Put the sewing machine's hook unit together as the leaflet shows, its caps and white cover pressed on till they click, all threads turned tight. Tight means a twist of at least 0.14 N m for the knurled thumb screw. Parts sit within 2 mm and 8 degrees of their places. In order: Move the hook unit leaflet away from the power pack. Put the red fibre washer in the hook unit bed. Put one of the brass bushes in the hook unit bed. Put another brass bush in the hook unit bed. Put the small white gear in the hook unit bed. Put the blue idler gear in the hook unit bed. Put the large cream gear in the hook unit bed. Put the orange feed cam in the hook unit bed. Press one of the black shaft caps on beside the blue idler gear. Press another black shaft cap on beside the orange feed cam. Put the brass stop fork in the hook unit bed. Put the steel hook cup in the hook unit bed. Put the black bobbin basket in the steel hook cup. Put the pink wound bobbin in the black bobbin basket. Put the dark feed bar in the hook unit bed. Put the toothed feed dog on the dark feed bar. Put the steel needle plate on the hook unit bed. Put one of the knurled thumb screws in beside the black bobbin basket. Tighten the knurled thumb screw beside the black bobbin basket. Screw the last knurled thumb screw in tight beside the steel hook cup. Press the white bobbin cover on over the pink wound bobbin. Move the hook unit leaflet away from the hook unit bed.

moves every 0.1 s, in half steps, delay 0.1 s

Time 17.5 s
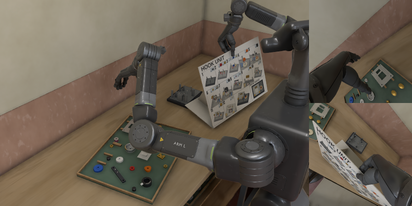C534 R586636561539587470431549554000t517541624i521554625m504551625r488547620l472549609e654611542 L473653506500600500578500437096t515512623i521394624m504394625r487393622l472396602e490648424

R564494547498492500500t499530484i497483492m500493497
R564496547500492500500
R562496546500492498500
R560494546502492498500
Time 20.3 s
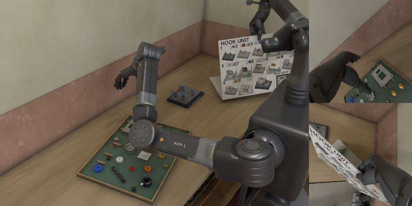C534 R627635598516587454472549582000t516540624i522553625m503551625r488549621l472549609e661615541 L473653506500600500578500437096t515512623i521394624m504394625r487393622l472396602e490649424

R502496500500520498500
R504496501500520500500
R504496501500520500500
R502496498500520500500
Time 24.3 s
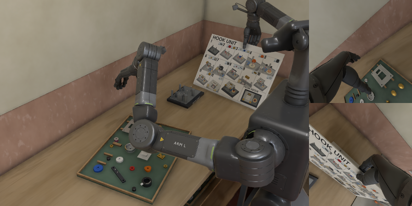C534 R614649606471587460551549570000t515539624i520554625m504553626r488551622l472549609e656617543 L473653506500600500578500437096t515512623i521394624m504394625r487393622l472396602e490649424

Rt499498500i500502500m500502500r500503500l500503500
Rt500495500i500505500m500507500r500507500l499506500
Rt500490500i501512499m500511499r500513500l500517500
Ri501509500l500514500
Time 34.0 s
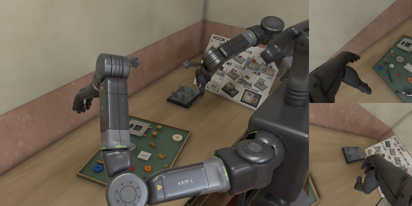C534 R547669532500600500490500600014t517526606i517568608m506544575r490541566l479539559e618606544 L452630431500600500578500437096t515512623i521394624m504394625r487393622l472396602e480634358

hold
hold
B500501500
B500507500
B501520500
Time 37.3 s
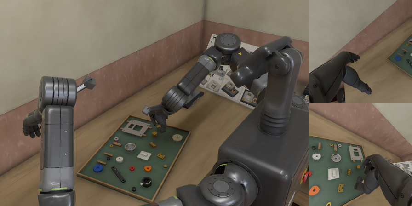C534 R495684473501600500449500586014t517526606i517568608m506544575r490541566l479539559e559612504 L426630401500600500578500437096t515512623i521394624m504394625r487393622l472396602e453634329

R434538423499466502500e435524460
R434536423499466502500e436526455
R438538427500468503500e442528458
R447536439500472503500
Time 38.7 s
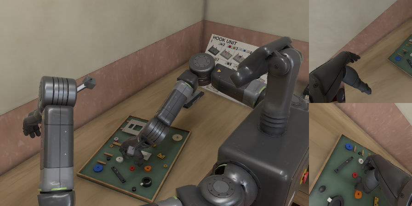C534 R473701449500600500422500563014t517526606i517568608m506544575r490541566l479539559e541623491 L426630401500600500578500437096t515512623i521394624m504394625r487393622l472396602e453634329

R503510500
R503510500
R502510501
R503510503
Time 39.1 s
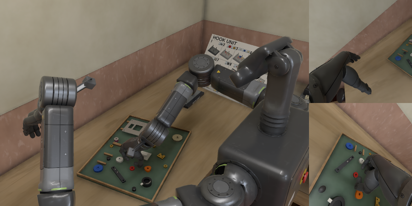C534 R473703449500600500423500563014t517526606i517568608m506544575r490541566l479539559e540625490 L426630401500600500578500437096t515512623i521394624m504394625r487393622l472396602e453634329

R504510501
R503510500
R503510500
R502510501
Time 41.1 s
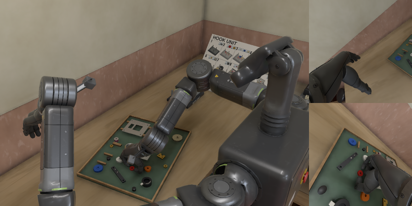C534 R473711449500600500423500563014t517526606i517567607m506543575r490541566l479539559e539629490 L426630401500600500578500437096t515512623i521394624m504394625r487393622l472396602e453634329

Ri499501501
hold
R503498500
R504496498500498500500
R504494498i499501502
Ri500500501
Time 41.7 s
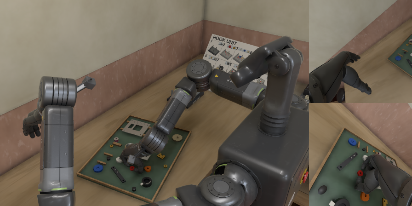C534 R473710449500600500422500563014t517526607i517568608m506543575r490541566l479539559e539629490 L426630401500600500578500437096t515512623i521394624m504394625r487393622l472396602e453634329

hold
Rt501503500i501496500
Rt501505499i501494499
Ri501494499
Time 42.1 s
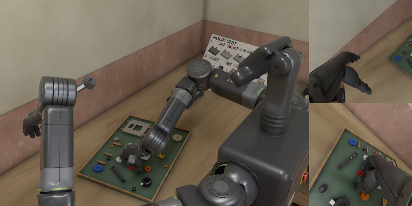C534 R473710449500600500422500562012t517528607i518566609m506543575r490541566l479539559e539629490 L426630401500600500578500437096t515512623i521394624m504394625r487393622l472396602e453634329

Ri501494499
Rt500501500i501495500
Rt500498500i500499499
Rt500500499i500498498m500500498
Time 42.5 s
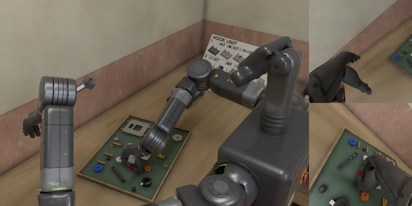C534 R473710449500600500422500563006t518531606i519561608m506543575r490541566l479539559e539629490 L426630401500600500578500437096t515512623i521394624m504394625r487393622l472396602e453634329

Rt500502499i500497498m500500497r500500497l500500497
Rm500500497l501500497
Rt500503500i501496499m500500497r500500497
Rt500502499i501495498m500500497r500500497l501501498
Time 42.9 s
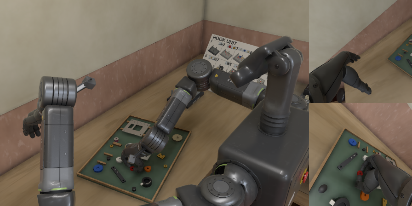C534 R473710449500600500422500563006t518531606i518561608m506544572r490540563l479539557e539629490 L426630401500600500578500437096t515512623i521394624m504394625r487393622l472396602e453634329

Rm500500497l500500498
Rm500500497r500500497l500500498
Rm500500497r500501497l500501498
R503488500
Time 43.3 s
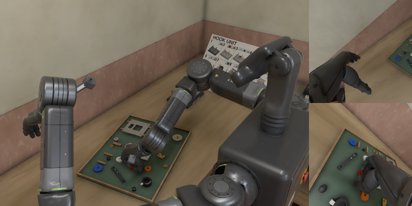C534 R473710449500600500422500562006t518531606i518561608m506544568r490540560l479540554e539629490 L426630401500600500578500437096t515512623i521394624m504394625r487393622l472396602e453634329

R503470500m500501498l500501499
R505446507
R512428517m500501498r500501499e520452514
R526432541
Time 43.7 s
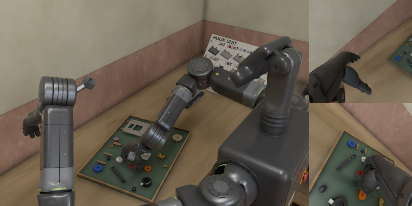C534 R474703450500600500422500563006t518531606i518560608m506545565r490541558l478541553e541623492 L426630401500600500578500437096t515512623i521394624m504394625r487393622l472396602e453634329

R537452569
R547476595
R552488604e586486562
R555490607e588488559
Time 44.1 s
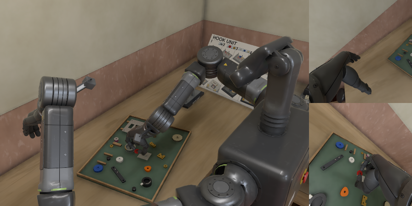C534 R481695464500600500422500563006t518531606i518560608m506545564r490542558l478541553e555618503 L426630401500600500578500437096t515512623i521394624m504394625r487393622l472396602e453634329

R553490605e589488552 Le501496496
R552492604e591496546
R552492604501500498500e595496541
R552488604e597496536
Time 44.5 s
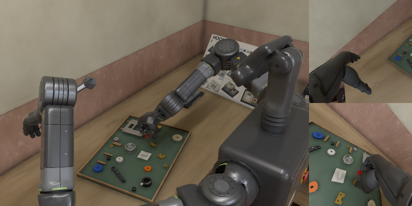C534 R491694484500600500422500562006t518531606i518560608m506545564r490542558l478541553e574617513 L426630401500600500578500437096t515512623i521394624m504394625r487393622l472396602e454634328

R555492607e595500529
R555492607e596506524
R553490605e591506518
R552490604e584506511
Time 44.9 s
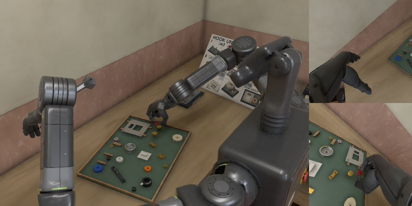C534 R501692505500600500422500562006t518531606i518560608m506545564r490542558l478541553e592617517 L426630401500600500578500437096t515512623i521394624m504394625r487393622l472396602e454634328

R552490604e577506506
R553492605e577508504
R552492604e567508500
R552490604502502501500e562518499
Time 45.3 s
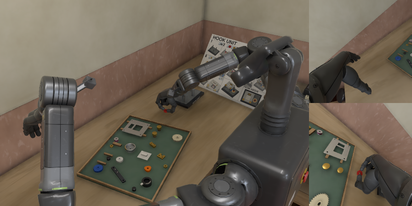C534 R511691526500600500422500562006t518531606i518560608m506545564r490542558l478541553e607619518 L426630401500600500578500437096t515512623i521394624m504394625r487393622l472396602e454634328

R552490604e557530500
R553492603e548524498
R553490605
R552492604t499501499l500500499
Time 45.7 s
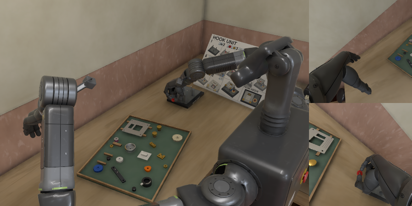C534 R520690546500600500422500563006t518531606i518560608m506545564r490542558l478541553e616623518 L426630402500600500578500437096t515512623i521394624m504394625r487393622l472396602e454633328

R552492604
R550494597
R546496589
R537512569
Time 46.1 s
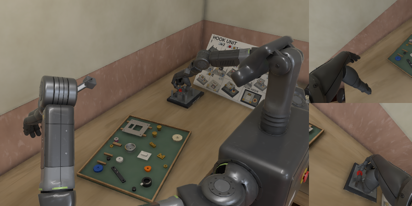C534 R530689566500600500422500563006t518531607i518560608m506545564r490542557l478541552e619626518 L426630402500600500578500437096t515512623i521394624m504394625r487393622l472396602e454634328

R523536547
R512552523e486514504
R504548508e487508503
R502534501
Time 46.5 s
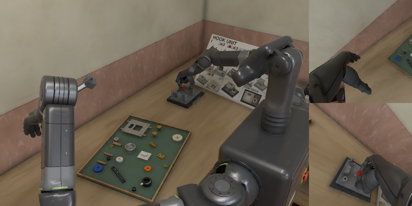C534 R534696575500600500422500563006t518531607i518560608m506545564r490542557l478541552e616628518 L426630402500600500578500437096t515512623i521394624m504394625r487393622l472396602e454634328

hold
hold
hold
hold
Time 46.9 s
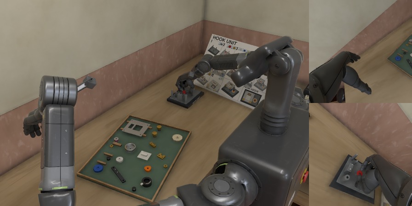C534 R534699575500600501422500563006t518531607i518560608m506545564r490542557l478541552e616629519 L426630402500600500578500437096t515512623i521394624m504394625r487393622l472396602e454634328

hold
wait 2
R499496494
hold
hold
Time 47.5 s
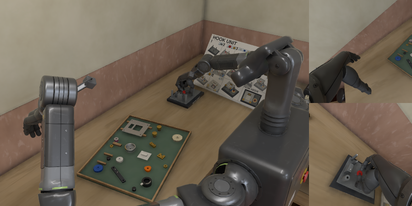C534 R534699575500600501422500563006t518531607i518560608m506545564r490542557l478541552e616629519 L426630402500600500578500437096t515512623i521394624m504394625r487393622l472396602e454634328

R501498498
hold
R500498500497500500500
R500500500490500500500
R499502502484500500500
hold
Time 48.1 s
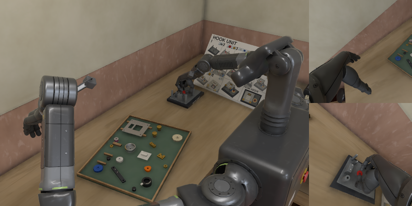C534 R534700575500600497422502563006t518531607i518560608m506545564r490542557l478541552e614630519 L426630402500600500578500437096t515512623i521394624m504394625r487393622l472396602e454634328

R500498500494500501500
hold
hold
hold
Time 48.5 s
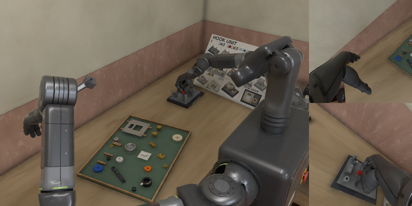C534 R534700575500600492422505563006t518531607i518560608m506545564r490542557l478541552e614630519 L426630402500600500578500437096t515512623i521394624m504394625r487393622l472396602e454634328

R501500498
R501506498
R501508496
R501510496
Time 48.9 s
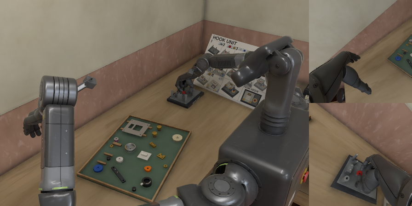C534 R534701575500600492422505563006t518531607i518560608m506545564r490542557l478541552e613630519 L426630402500600500578500437096t515512623i521394624m504394625r487393622l472396602e454634328

R503510497
R501510498
R501508498
R500508497
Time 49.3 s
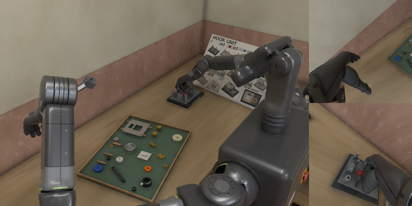C534 R534703575500600492422505563006t518531607i518560608m506545564r490542557l478541552e613631519 L426630402500600500578500437096t515512623i521394624m504394625r487393622l472396602e454634328

R500510497
R501510498
R501508498
hold
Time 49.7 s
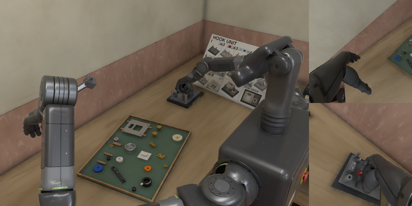C534 R534706575500600492422505563006t518531607i518560608m506545564r490542557l478541552e613633519 L426630402500600500578500437096t515512623i521394624m504394625r487393622l472396602e454634328

Ri500497499
Rt500501500i500500501
Rt500499500i500501500
Rt500497500i500502499
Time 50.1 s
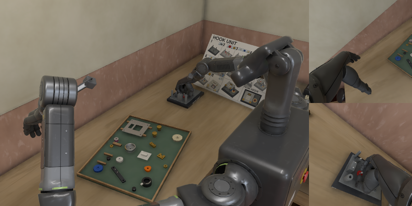C534 R534706575500600492422505563006t518531607i518560609m506545564r490542557l478541552e613633519 L426630402500600500578500437096t515512623i521394624m504394625r487393622l472396602e454634328

Ri500503499
Rt500499500i500503500m500499503r500500502l500500502
Rt500501500m500499506r500500504l500499503
Rm500499507r500499503
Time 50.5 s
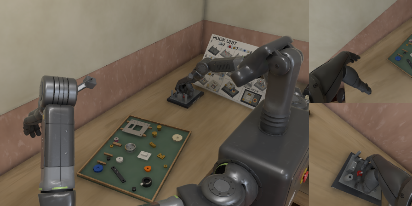C534 R534706575500600492422505563010t518529607i518564608m506544566r490542559l478541553e613633519 L426630402500600500578500437096t515512623i521394624m504394625r487393622l472396602e454634328

Rm500500506r500499502l501498503
Rm500500504r500500502l501499503
Ri499500500r500500502l501499503
R500494497r500500502
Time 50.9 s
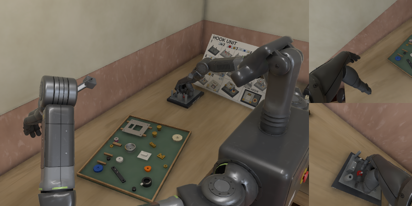C534 R534706575500600492422505563009t518529607i518564608m506544573r490541562l479539557e613633519 L426630402500600500578500437096t515512623i521394624m504394625r487393622l472396602e454634328

R500476497m500500501r500500502l500500502
R501456498
R501430496r500500502
R500418490500498500500t500499500i500501500r500499501e517468495
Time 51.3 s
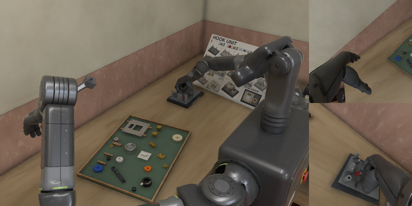C534 R534701575500600493422505563009t518530607i518564608m506543574r490541565l479539559e614630519 L426630402500600500578500437096t515512623i521394624m504394625r487393622l472396602e454634328

R496426473500492500500
R491450457500486500500r500499501
R486478432500474500500
R481494412499466502500
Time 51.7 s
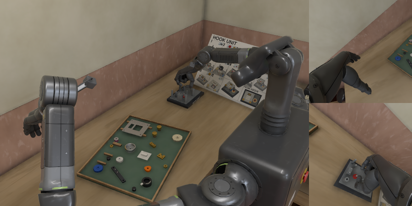C534 R532689569500600493419504558010t518529606i518565608m506544574r490540566l479539559e618627518 L426630402500600500578500437096t515512623i521394624m504394625r487393622l472396602e454634328

R478502397499462502500
R476506390499460502500e518502497
R476504390500460503500e511500499
R474504389500460503500e507500501
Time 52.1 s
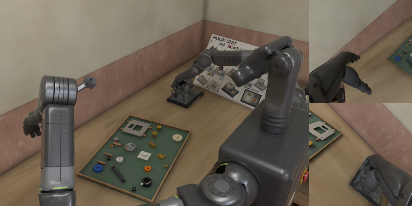C534 R528690550501600493406504535010t518529606i518565608m506544574r490540566l479539559e622627517 L426630402500600500578500437096t515512623i521394624m504394625r487393622l472396602e454633328

R476504390500460503500
R475504392500460503500
R475506392499460502500e489498504
R476506390499462502500e481494505
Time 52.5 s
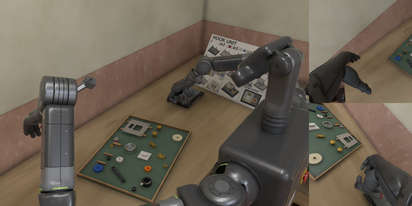C534 R523691529501600494400502509010t518529606i518565608m506544574r490540566l479539559e621628517 L426630402500600500578500437096t515512623i521394624m504394625r487393622l472396602e454634328

R476506390502462501500
R476504390502460501500
R476504390500460503500
R478506391500460503500e454496506
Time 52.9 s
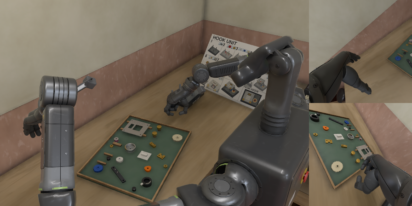C534 R518692507502600496402501482010t518529606i518565608m506544574r490540566l479539559e615627519 L426630401500600500578500437096t515512623i521394624m504394625r487393622l472396602e454634328

R478506391500462503500
R478504391502460501500
R476504390502460501500
R476506390500460503500e428496500
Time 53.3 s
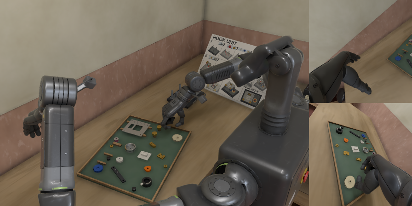C534 R513694487502600497410501457010t518529606i518565608m506544574r490540566l479539559e604626519 L426630401500600500578500437096t515512623i521394624m504394625r487393622l472396602e454634328

R476506390502462504500
R478506391503462503500
R480504398503462503500
R482506408502464501500
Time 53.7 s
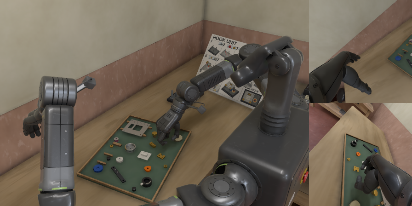C534 R508695465501600499424500435010t518529606i518565608m506544574r490540566l479539559e588626518 L426630401500600500578500437096t515512623i521394624m504394625r487393622l472396602e454634328

R487514427500472503500e435510485
R490524448500482503500e449508487
R497534472499490502500
R499534486
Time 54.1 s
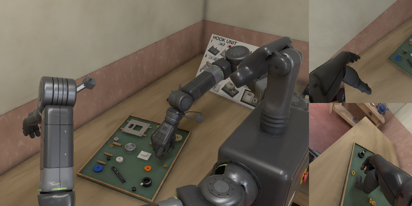C534 R505699452500600500437500423010t518529606i518565608m506544574r490540566l479539559e578628516 L426630401500600500578500437096t515512623i521394624m504394625r487393622l472396602e454634328

R501524496500500500500
hold
hold
hold
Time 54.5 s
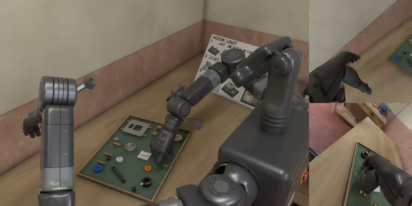C534 R505703451500600500437500422010t518529606i518565608m506544574r490540566l479539559e577629516 L426630401500600500578500437096t515512623i521394624m504394625r487393622l472396602e454634328

hold
R504498501
R505498504
hold
hold
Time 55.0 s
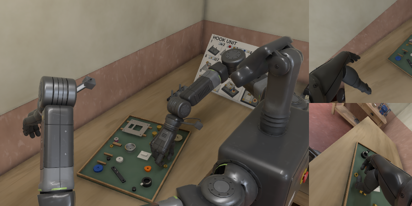C534 R505703451500600500437500422010t518529606i518565608m506544574r490540566l479539559e577629516 L426630401500600500578500437096t515512623i521394624m504394625r487393622l472396602e454634328

hold
R503510500
R503520500
R503526500
R503524500
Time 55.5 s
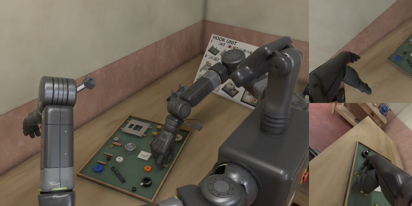C534 R505706451500600500437500422010t518529606i518565608m506544574r490540566l479539559e577631516 L426630401500600500578500437096t515512623i521394624m504394625r487393622l472396602e454634328

R503520500
R503516500
R503510500
hold
